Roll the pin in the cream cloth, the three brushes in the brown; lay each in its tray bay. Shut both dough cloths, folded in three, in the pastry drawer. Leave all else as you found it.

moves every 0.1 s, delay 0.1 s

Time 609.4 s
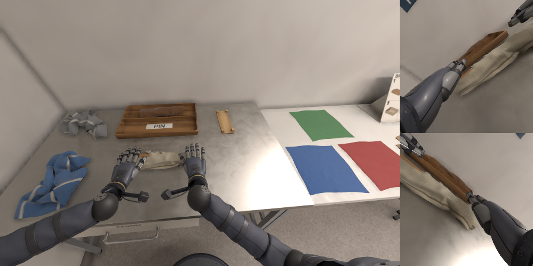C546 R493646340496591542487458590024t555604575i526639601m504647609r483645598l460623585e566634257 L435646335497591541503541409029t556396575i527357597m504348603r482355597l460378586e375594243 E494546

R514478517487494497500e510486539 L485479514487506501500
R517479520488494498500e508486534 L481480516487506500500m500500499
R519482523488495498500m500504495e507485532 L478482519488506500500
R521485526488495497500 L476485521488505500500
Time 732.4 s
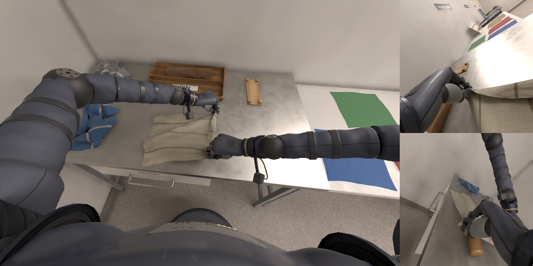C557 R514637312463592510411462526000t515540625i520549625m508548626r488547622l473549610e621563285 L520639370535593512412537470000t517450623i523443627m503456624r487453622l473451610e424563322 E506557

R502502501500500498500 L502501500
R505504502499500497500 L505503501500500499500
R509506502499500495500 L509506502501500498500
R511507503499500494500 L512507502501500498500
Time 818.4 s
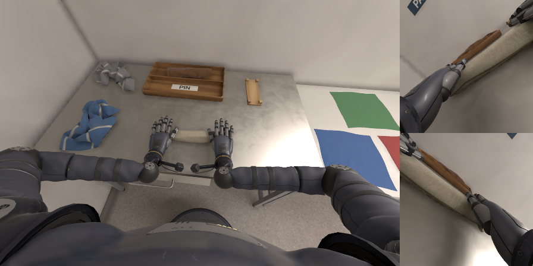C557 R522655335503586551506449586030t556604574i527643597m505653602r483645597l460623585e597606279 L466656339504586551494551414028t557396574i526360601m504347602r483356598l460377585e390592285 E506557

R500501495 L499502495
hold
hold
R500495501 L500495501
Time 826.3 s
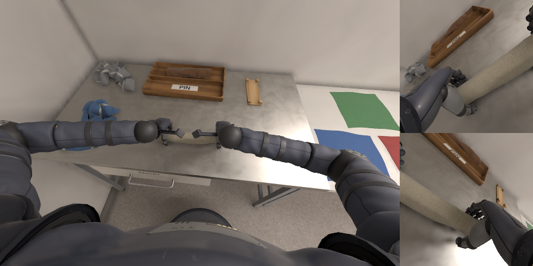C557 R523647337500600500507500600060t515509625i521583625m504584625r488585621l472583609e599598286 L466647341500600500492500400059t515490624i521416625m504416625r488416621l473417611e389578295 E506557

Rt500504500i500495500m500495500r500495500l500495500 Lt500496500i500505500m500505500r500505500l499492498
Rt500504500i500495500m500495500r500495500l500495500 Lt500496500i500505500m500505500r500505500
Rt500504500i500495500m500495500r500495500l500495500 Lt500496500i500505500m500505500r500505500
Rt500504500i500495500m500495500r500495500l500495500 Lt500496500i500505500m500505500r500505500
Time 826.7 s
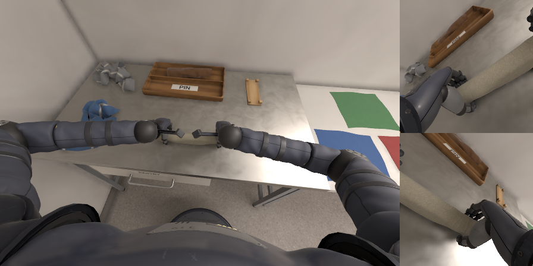C557 R523647337500600500507500600048t515514625i521577625m504577625r488579621l472577609e599598286 L466647341500600500492500400047t515485624i521423625m504423625r488422621l473412610e389578295 E506557

Rt500504500i500495500m500495500r500495500l500495500 Lt500496500i500505500m500504500r500505500
Rt500505500i500495500m500495500r500495500l500495500 Lt500496500i500505500m500504500r500505500
Ri500495500m500495500r500495500l501495500 Lt500496500i500505500m500505500r500505500
Rt500501500i500495500m500495500r500495500l501495500 Li500506500r500505500
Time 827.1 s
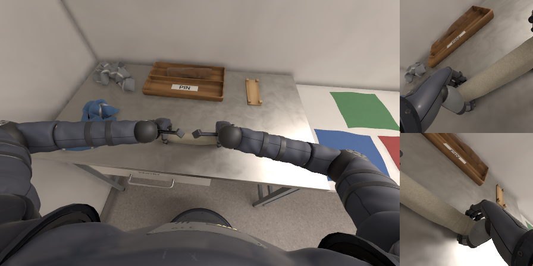C557 R523647337500600500507500600041t515515625i521571625m504572625r488574622l472572609e599598286 L466647341500600500492500400040t515483625i521428626m504427625r488428621l472410609e389578295 E506557

Ri500494500m500494500r500495500l501494500 Lt500499500i500506500m500505500r500505500
Ri500494500m500494500r500495500l500495500 Li500507500m500506500r500505500
Ri500493499m500494499r500494500l500495500 Lt500498499i500508499r500506500
Rt500503499i500493499m500493499r500494500l500494500 Lt500498499i500508499m500507499r500506500
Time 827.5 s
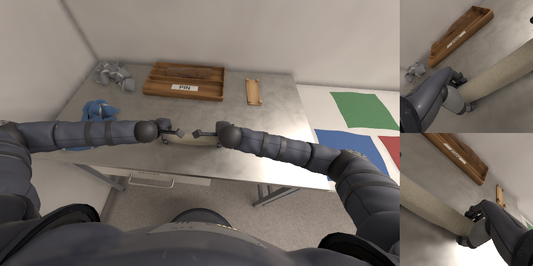C557 R523647337500600500507500600040t515512625i521566626m504567626r487570622l472566610e599598286 L466647341500600500492500400039t515486625i521432626m504431626r488432622l472410609e389578295 E506557

Ri500493499m500493499r500494500l500494500 Lt500498499i500509499m500507499r500506500
Rt500504500i500494500r500494499l501493499 Lt500497500m500507499r500506499
Rt500505500i500494499m500494499r500493499l501493499 Lt500497500i500508499m500506499r500507499
Ri500493499m500494499r500494499l501493499 Li500503499m500507499r500506499
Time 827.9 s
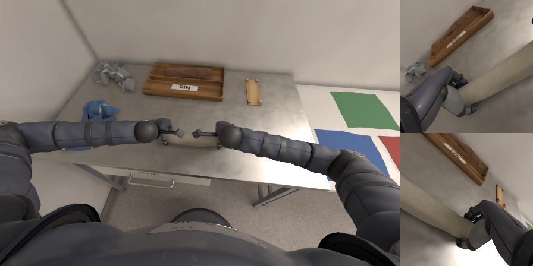C557 R523647337500600500507500600040t515507624i521561626m504562626r487565622l472561610e599598286 L466647341500600500492500400039t515491624i521437626m504436626r488438622l472410609e389578295 E506557

Rt500506500i500493499m500494499r500494500l501494500 Lt500496500r500506500
Rt500506500m500494499r500494500l501494500 Lt500496500m501507499r500506500
Rt500505500i499493499m500494499r501494500l501499499 Lt500490500i500505499m501503499
Ri499493499m500494499r501493499l501500499 Lt501478498i499511497m501506497
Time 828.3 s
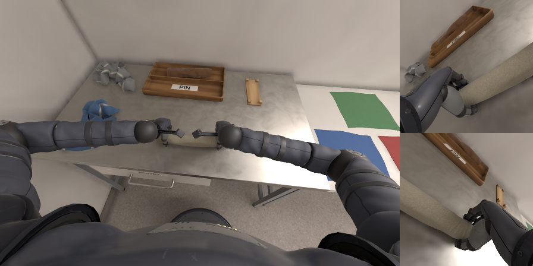C557 R523647337500600500507500600040t515503624i522557626m504558626r487560622l471556610e599598286 L466647341500600500492500400039t515494624i521439626m503439627r487443623l472410609e389578295 E506557

Rt500505500i499495499m500493499r501497499 Lt502466495i499516494m500509495l501501500
Rt500511500i499494498m500496498r500496498l501499500 Lt502463493i499518493m500511495
Rt500524499i499488495m501493496r500495498 Li499519493r500503499
Rt501535496i499482493m501491495r501494498l501498499 Lt502464493m501512495r500504499l500502500
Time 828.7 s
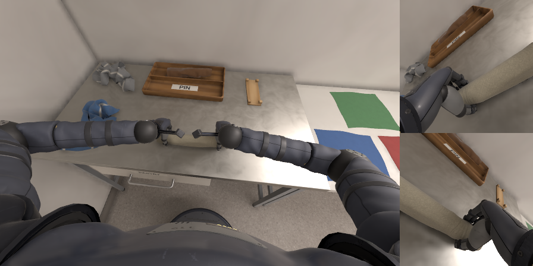C557 R523647337500600500507500600039t515502624i521556627m504556627r487558623l472557609e599598286 L466647341500600500492500400037t515491624i522440626m503438626r487444623l472411609e389578295 E506557

Rt502538495i499480492m501490495l501497499 Li498520493r501507497
Rt502539494i498479491m500488494l501498499 Lt502464493m501513495
Rt502539494i497478491 Li498521492r501507497l500502500
Rm501487495 Lm501514495
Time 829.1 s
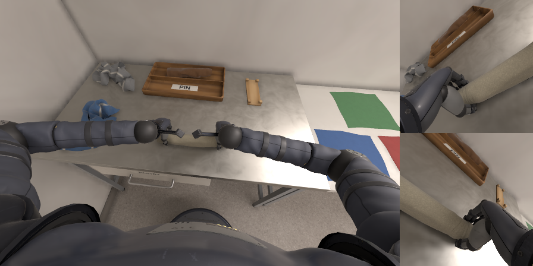C557 R523647337500600500507500600037t515504624i519556627m504556626r487558623l472556609e599598286 L466647341500600500492500400037t516491624i521439627m504438627r487445623l472413609e389578295 E506557

Ri499477491 Lt502463493
Rt502540493m502486494 Lt502463492i499521492l500502500
Ri495476490l500499500 Li499522492m500514494
Rt503541493m501485493
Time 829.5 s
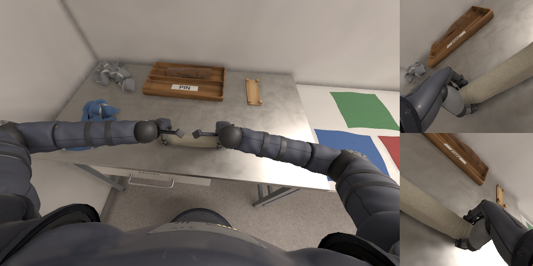C557 R523647337500600500507500600037t515504624i522556627m504556627r488558623l472556609e599598286 L466647341500600500492500400036t516491624i521440627m504439627r487445623l472415609e389578295 E506557

Ll501501500
Rr500494497l501498499 Lt501462492l501502500
R500496500 L501495500m501514494
R500490501 L501489500
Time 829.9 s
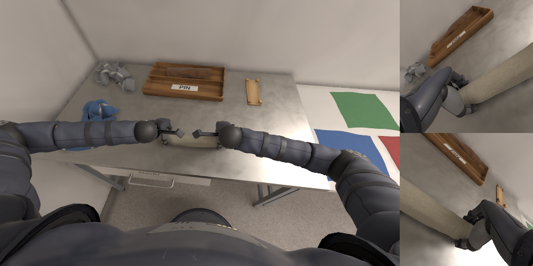C557 R523647337500600500507500600037t515503624i522555627m503555627r487558623l472556609e599598286 L466647341500600500492500400036t516491624i524440627m504439627r487446623l472417609e388578295 E506557

R500482502499501500500 L501482501499499500500l500501500
R500476504l500499500 L501476503
R497474508e497488512 L499474507l500501500
R494476513e493488515 L495476512l500501500
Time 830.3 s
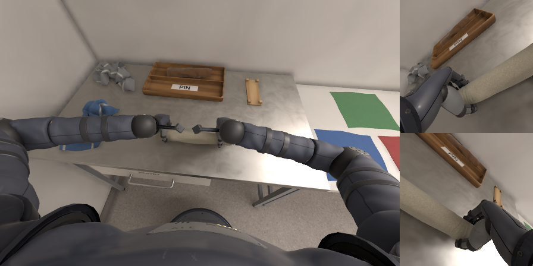C557 R523640338500600500507500600037t515503624i522555627m503555627r487558622l472556609e599596288 L466640342500600499493499400036t516491624i524440627m504439627r487446622l472419609e388575295 E506557

R490478519e488490516 L492479518
R487480524e483491517 L488481524i496522491l500501500
R485483527e480490518 L486484527l500501500
R484487528 L486488528l500502500
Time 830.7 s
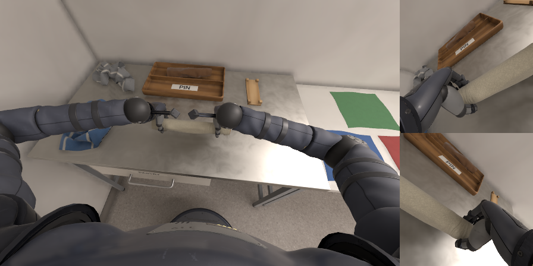C557 R519631345500600499507501600037t515503624i522555627m503555627r487558622l472556609e595591294 L463631349500600499493499400036t516491624i524440627m504439627r487446622l472420609e386569296 E506557

R485491527 L487491527
R487494526 L488494526
R488496526 L489496526l501502500e503494505
R488496527 L489497527t502461492e504494506
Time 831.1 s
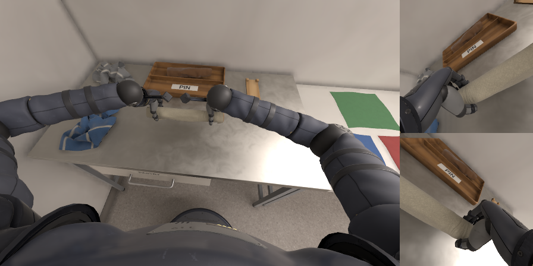C557 R513627357500600499507501600037t515503624i522555627m503555627r487558622l472556609e586588301 L457627361500600499493499400036t516491624i524440627m504439627r487446622l472422609e385567296 E506557

R487497527t503542492i496475489m502485493 L489498527
R488498528 L489499527l500501500
R489498525 L490498525l500501500
R491499519 L492499520
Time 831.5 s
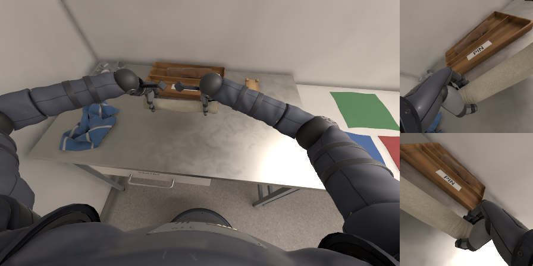C557 R508626370500600499507501600037t514503624i523555627m502555628r487558622l472557609e577585305 L452626373500600499493499400036t516491624i523440627m504439627r487446622l473423609e387565298 E506557

R495499512 L496499512l500501500
Ll500501500
Rm503484493 L501499500l500502500
R500499499
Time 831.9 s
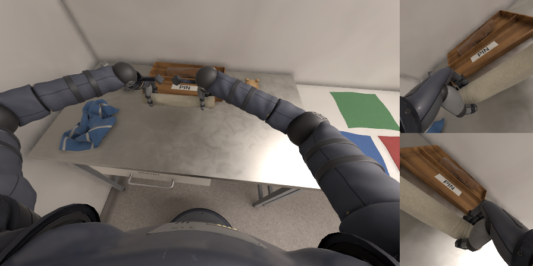C557 R506626375500600499507501600037t515503624i523555627m502555628r487558622l472557609e572584306 L449626379500600499493499400036t516491624i523440627m504439627r487446622l472424609e389565300 E506557

Rt503543492
Ll500502500
hold
B501500500
Ll501502500 B503500500
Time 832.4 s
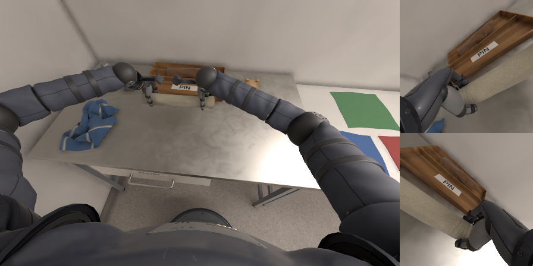C557 R506626375500600500507500600037t515503624i523555627m503555628r487558622l472557609e572584306 L449626379500600499493499400036t516491624i523440627m504439627r487446622l472427609e389565300 E506557

B504500500
B505500499
Ll500502500 B506500498
B507500498
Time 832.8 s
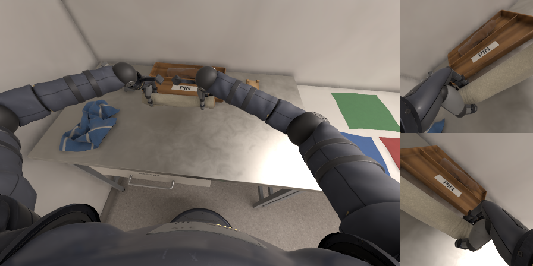C557 R506626375500600500507500600037t515503624i523555627m503555628r487558622l472557609e572584306 L449626379500600499493499400036t516491624i523440627m504439627r487446622l472428609e389565300 E506557

B508500498
Ll501502500 B509500498
B510500498
Ll501502500 B510500498
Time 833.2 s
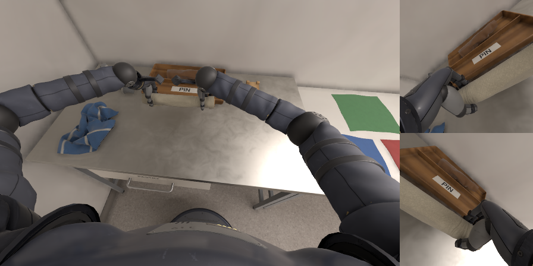C557 R506626376500600500507500600037t515503624i523555627m503555628r487558622l472557609e572584307 L449626379500600499493499400036t516491624i523440627m504440627r487446622l472429609e389565300 E506557

B510500499
B510500499
Ll500502500 B510500499
B510500499
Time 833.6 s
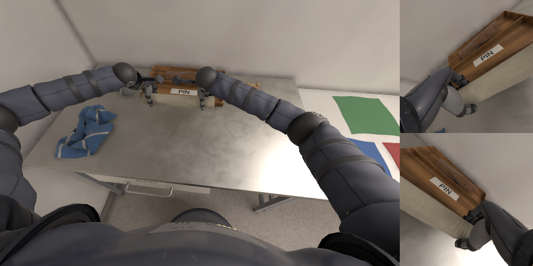C557 R506626375500600500507500600037t515503624i523555627m503555628r487558622l472557609e572584306 L449626379500600499493499400036t516491624i523440627m504440627r487446622l472431609e389565300 E506557

B510500499
Ll501502500 B509500499
Ll501502500 B508500499
Lm501514494l501502500 B507500500
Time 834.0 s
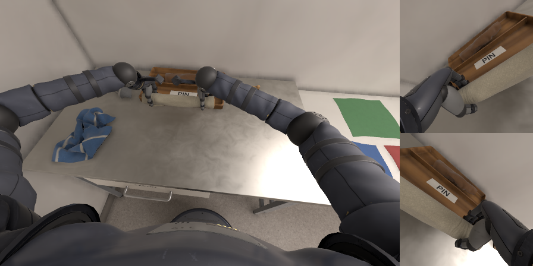C557 R506626375500600500507500600037t515503624i523555627m503555628r487558622l472557609e572584306 L449626379500600499493499400036t516491624i523440627m504440627r487446622l472433609e389565300 E506557

Ll501502499 B506500501
B504500501
B503500501
Lm500514494
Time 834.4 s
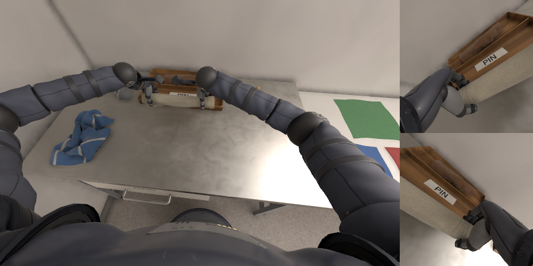C557 R506626375500600500507500600037t515503624i523555627m503555628r487558622l472557609e572584306 L449626379500600499493499400036t516491624i524440627m505440627r487446622l472435609e389565300 E506557

B501500501
B501500501
B502500501
B504500501
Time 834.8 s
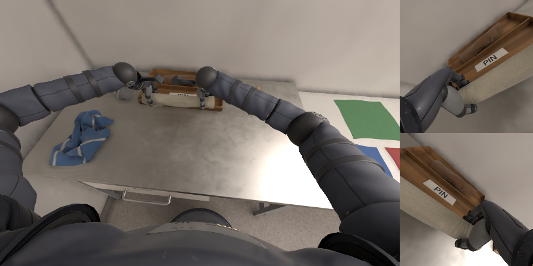C557 R506626376500600500507500600037t515503624i523555627m503555628r487558622l472557609e572584307 L449626379500600499493499400036t516491624i524440627m505440627r487446622l472436609e389565300 E506557

B505500501
B506500500
B507500499
Li496523491 B508500499
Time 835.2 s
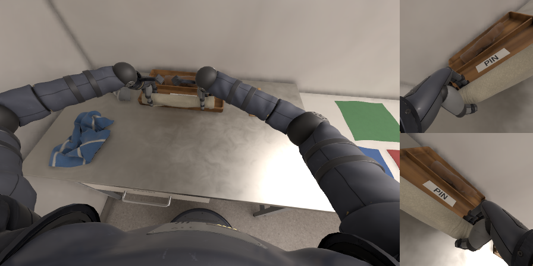C557 R506626375500600500507500600037t515503624i523555627m503555628r487558622l472557609e572584306 L449626379500600499493499400036t516491624i524440627m505440627r487446622l472436609e389565300 E506557

B508500499
Lt502460491 B509500499
Lm500514494 B510500499
B510500499
